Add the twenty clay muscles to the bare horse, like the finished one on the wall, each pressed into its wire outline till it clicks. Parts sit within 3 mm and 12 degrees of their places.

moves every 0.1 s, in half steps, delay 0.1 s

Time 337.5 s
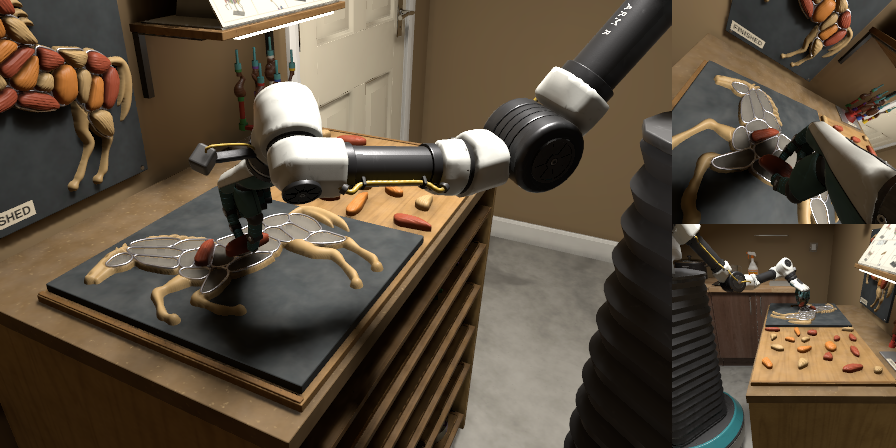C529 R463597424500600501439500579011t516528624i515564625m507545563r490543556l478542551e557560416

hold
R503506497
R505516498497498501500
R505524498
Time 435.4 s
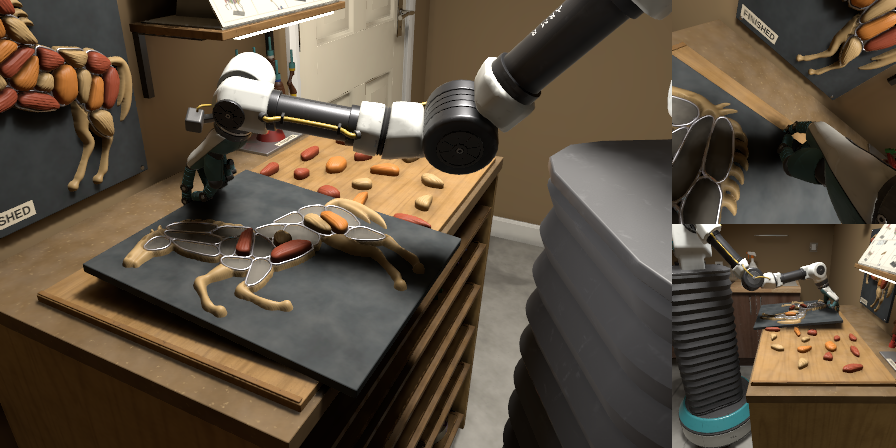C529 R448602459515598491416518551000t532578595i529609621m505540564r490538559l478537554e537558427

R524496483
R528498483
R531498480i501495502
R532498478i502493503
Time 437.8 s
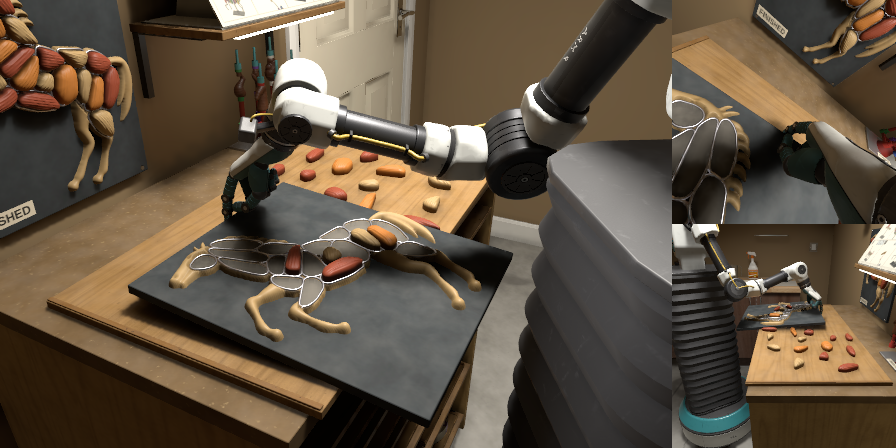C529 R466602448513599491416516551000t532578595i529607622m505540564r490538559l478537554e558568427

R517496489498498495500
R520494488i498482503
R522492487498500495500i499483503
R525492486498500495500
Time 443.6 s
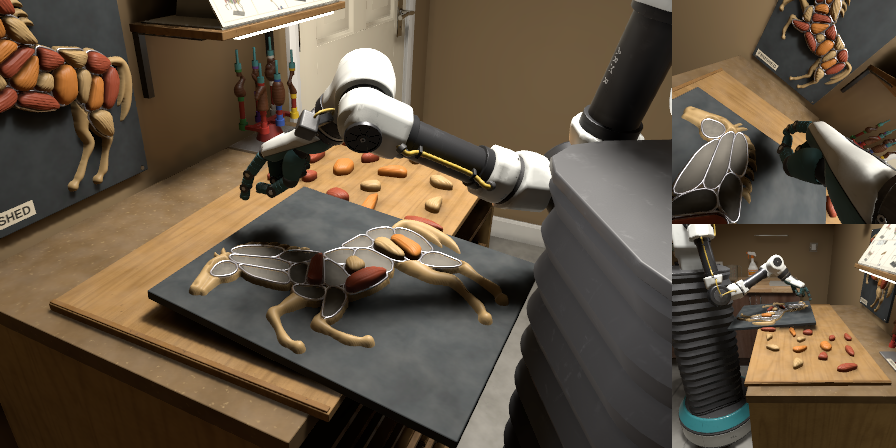C529 R477589435492600505414491551000t533577596i529611621m505540565r490538559l478537554e575575415

Rt487407520i494517488m499556549r497536553l498513541
Rt483406496i494514489m499583530r495578546l493556547
Rt487437483m499571506r497583518l490588516
Rt495472484r501553495l493573487
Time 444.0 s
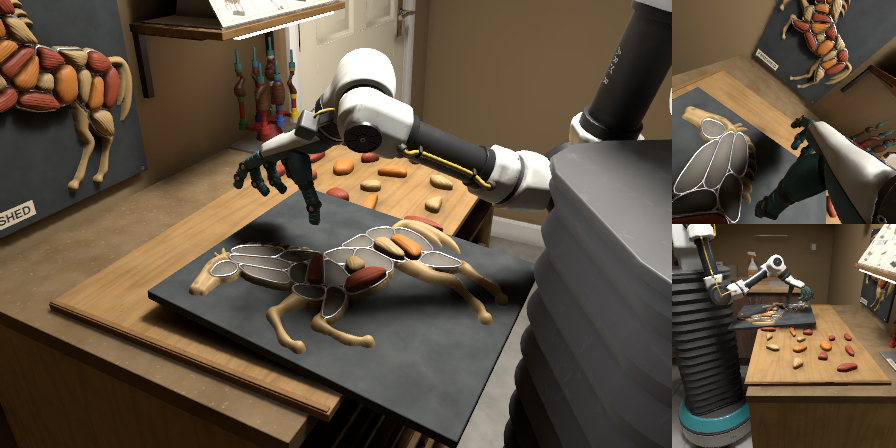C529 R477589435492600505414491551096t519480619i522628608m504606616r486590617l474569605e575575415

Rm500514494r502520492l498535479
Rt503497496m500505498r501511494l500509490
Rm500502499 B499500500
B493504500
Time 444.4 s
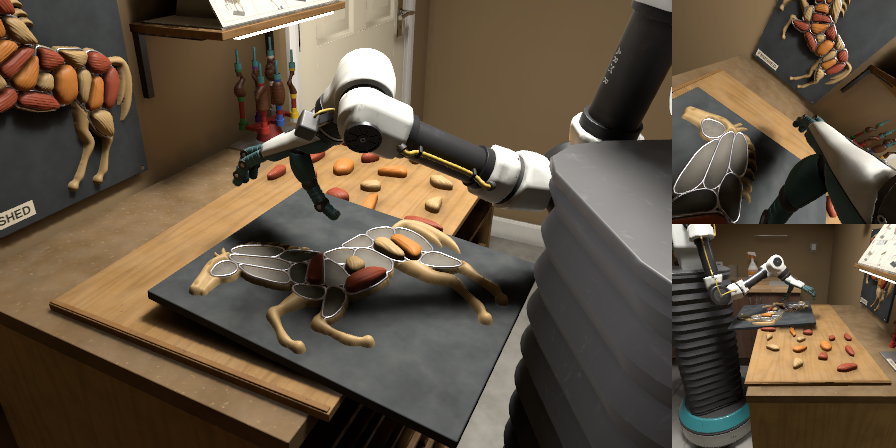C529 R477589435492600505414491551096t518463608i521630607m504630608r488628606l469624584e575575415

Rt495500499 B482510500
Rt496500500 B468518500
B458523500
B454526501
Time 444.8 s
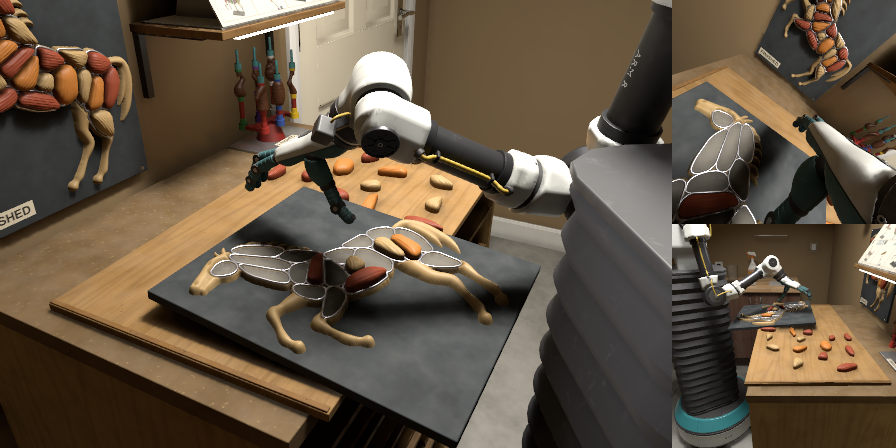C529 R484590431493600504414492551096t515464607i521630607m504630608r488631605l469625583e581575411

B456525501
B463521500
B475514500
hold
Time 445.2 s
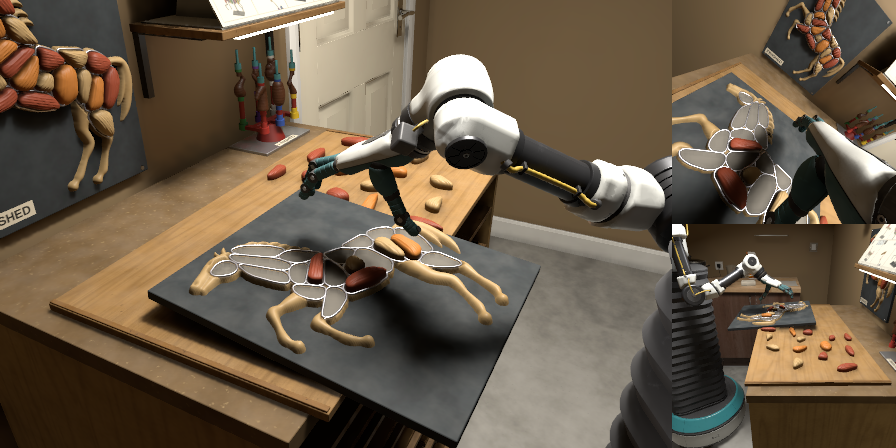C529 R504588420492600505414490551096t515463607i521630607m504630608r488631605l469625583e599575402

R488504504
hold
hold
hold
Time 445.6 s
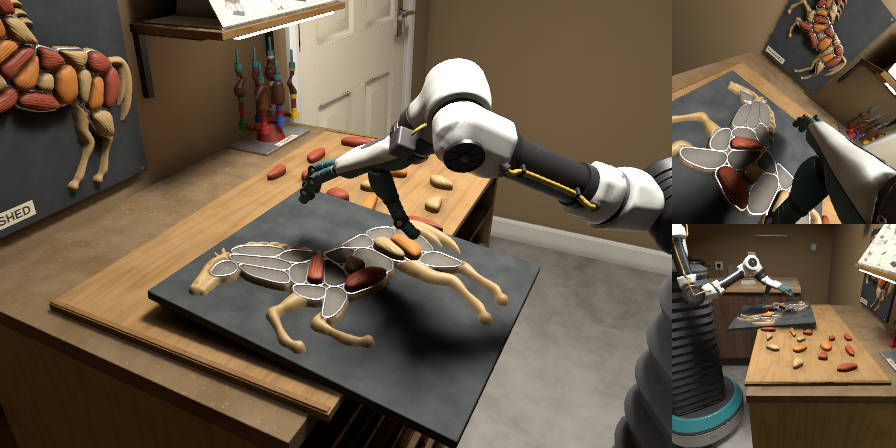C529 R502590421493600504414491551096t515463607i521630607m504630608r488631605l469625583e601575401

hold
hold
hold
hold
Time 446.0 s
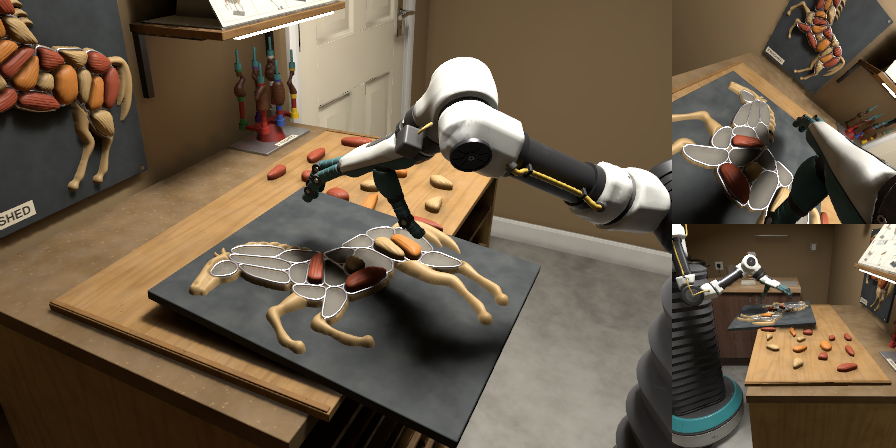C529 R504589420492600505414491551096t515463607i521630607m504630608r488631605l469625583e602575400

R498500499t500501500i500499501m500499501r500498502l501499502
R503510499t500509507i500488510m500488510r500487510l503490511
R508520497t500512509r500487510
R510524497t500510508i500488509m500488509r500489508l502491509
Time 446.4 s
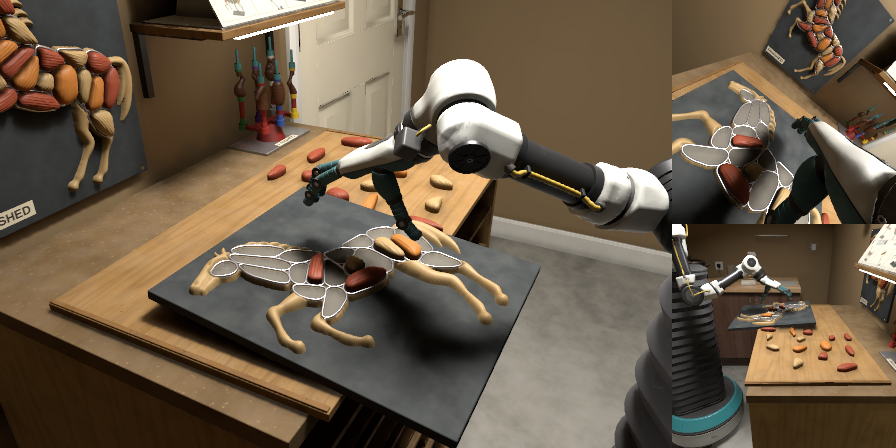C529 R504590420492600505414491551096t515468610i521624613m504624614r488624611l471619590e602575401

R508518497t500507505
R504512500t500503503i500499501m500499500l500498502
R503506499t500503501i500494502m500497500
Rt500495497i500499501m500499501
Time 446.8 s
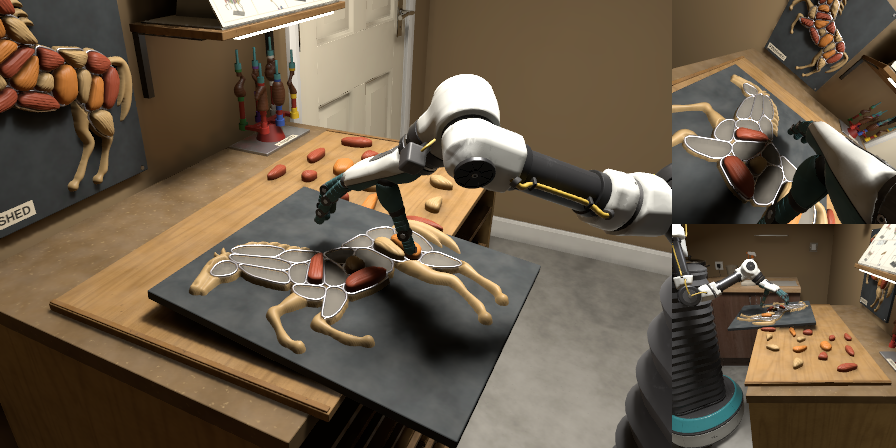C529 R505594420492600505414491551096t515477618i521616618m504616619r488616616l472613596e605575400

Rt500499499
R501498498t500506503i500499500m500501500
Rt500521507i500490503m500495501
Rt500501500i500501499m500501500
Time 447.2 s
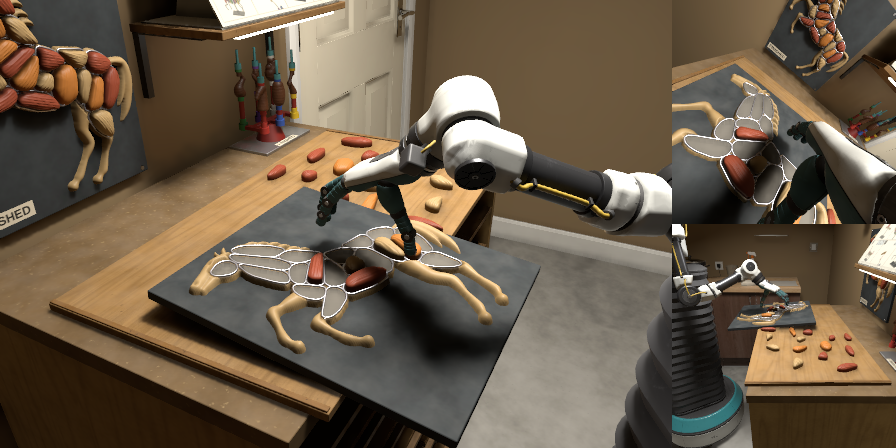C529 R505594420492600505414491551096t515480619i521613620m504615620r488616616l472613596e605575400

Rt500495498m500501500
R499500497
R499508497
R499518497
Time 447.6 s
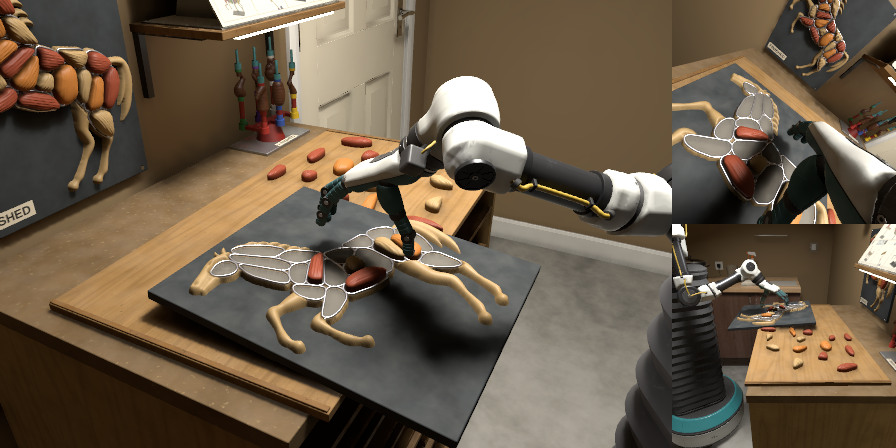C529 R505595420492600505414491551096t515480618i521615619m504615620r488616616l472613596e605575400

R501526498
R501528498
R501530498
R499528497
